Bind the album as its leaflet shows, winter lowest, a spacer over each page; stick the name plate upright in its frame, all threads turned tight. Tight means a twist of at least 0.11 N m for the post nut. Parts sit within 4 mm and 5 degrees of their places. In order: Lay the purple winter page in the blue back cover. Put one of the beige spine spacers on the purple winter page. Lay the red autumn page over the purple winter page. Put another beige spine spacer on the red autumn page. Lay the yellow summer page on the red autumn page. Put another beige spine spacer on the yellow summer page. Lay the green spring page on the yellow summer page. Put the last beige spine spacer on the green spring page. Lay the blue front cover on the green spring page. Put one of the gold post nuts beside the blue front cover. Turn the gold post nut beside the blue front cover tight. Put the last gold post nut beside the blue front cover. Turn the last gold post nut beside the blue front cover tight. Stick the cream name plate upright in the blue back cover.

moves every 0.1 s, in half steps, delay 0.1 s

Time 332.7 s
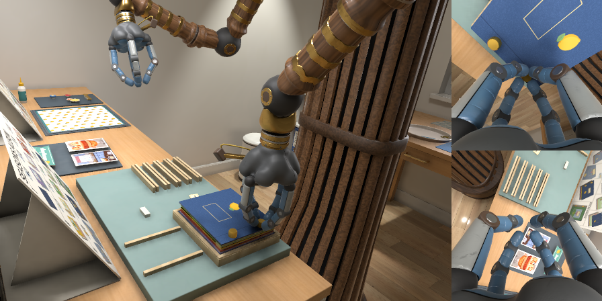C523 R436562529529587459407517469025t500477679i522500679m500522679r478500679e505533601 L532609419500600499433500574016t500518680i516508679m504482680r482496679e574457371

L504498499500422500500t500503499i503500499m500497499r497500499e567548488
L504500499500400500500t500506500i507497500m498492499r492502500
L504500499499394502500i507495501m497494500r494503501
L502498501499394502500i506494501
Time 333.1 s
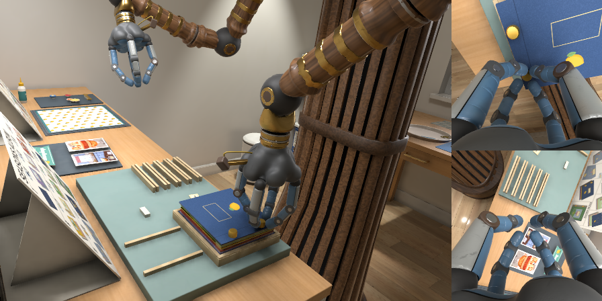C523 R436562529529586459407517469025t500477679i522500679m500522679r478500679e505533601 L532609419501600500405501531022t500522678i519507677m503479678r479497678e587466369

L501500503499394502500
L499500502500394500500i501497500
L502500501500396500500m499499500e573576528
L502500501497396501500
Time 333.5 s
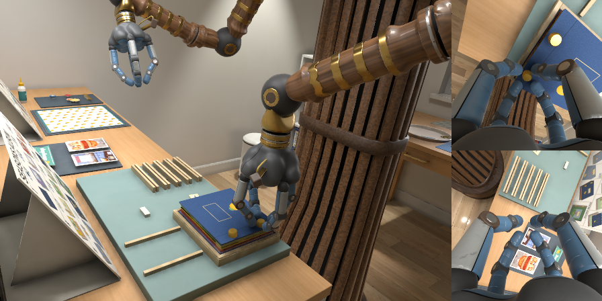C523 R436562529529587459407517469025t500477679i522500679m500522679r478500679e505533601 L532609419500600500412500452030t500525679i525501678m501475679r475499679e604481371

L502500501497394501500
L502500501500394500500i500500501
L502500501500394500500
L501502503498414499500
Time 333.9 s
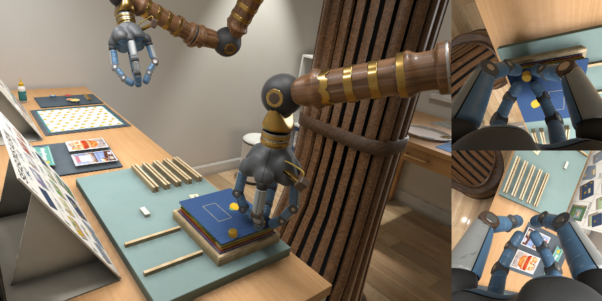C523 R436562529529587459407517469025t500477679i522500679m500522679r478500679e505533601 L532609419500600501475501403031t500525679i525500678m500474679r475499679e619497379

L501504503498446499500
L502504501497474501500
L502500501499490502500
hold
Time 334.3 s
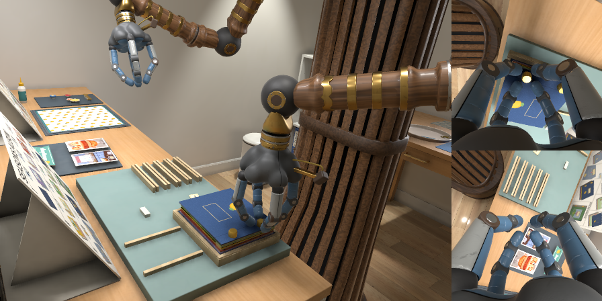C523 R436562529529587459407517469025t500477679i522500679m500522679r478500679e505533601 L532610419500600500521500402031t500525679i525500679m500474679r475499679e626506387

hold
Li499500499
L500500500498502499500t500496500i494500499m500504500r505501500
Li495500500
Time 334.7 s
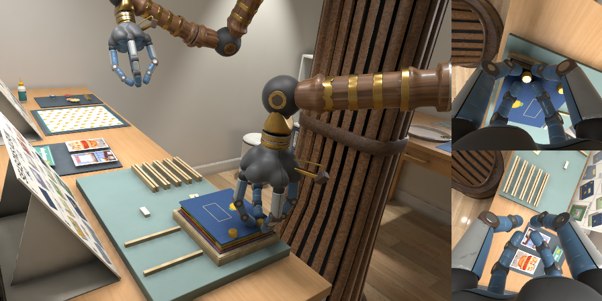C523 R436562529529587459407517469025t500477679i522500679m500522679r478500679e505533601 L532610419500600500522500402030t500525679i525500679m500474679r475499679e626506387

L502498501500502500500t500496500i496500500m500504500
Lt500496500i495500500m500505500r505500500
Lt500496500i495500500m500505500r505500500
L501500503500506500500t500496500i495500500m500505500r505500500
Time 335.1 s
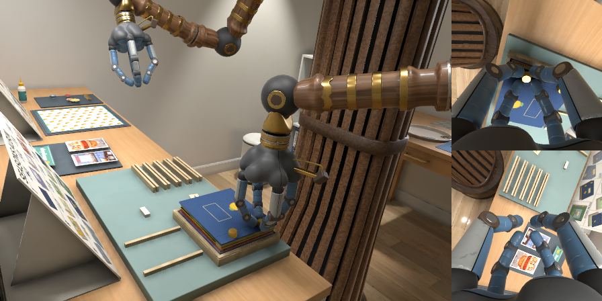C523 R436562529529587459407517469025t500477679i522500679m500522679r478500679e505533601 L532610419500600500521500402020t500519679i519500679m500480679r481500679e626506387

L501500503500532500500t500496500i495500500m500505500r501500499e484484484
L502500501500558500500t500499500i498500499m500501499r503499499
L502500501500568500500t500497498i493500496m500506497r508499496
L502500501500570500500t500493495i489501493m501511493r514498493
